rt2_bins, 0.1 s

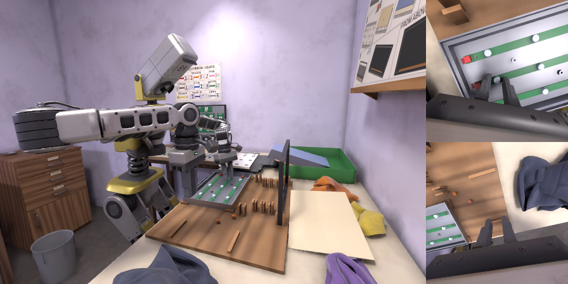R 332 -313 160, 1 -1 -100, -14 -99 1, 21. L 342 125 35, 16 -12 -98, -59 -81 0, 24. Base. Camera 550 -805 401, -28 94 -20, 96 28 -4

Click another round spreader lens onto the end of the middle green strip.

0 137 139 124 124 123 118 206 128 128 128 128 128 128 198 128 128 128
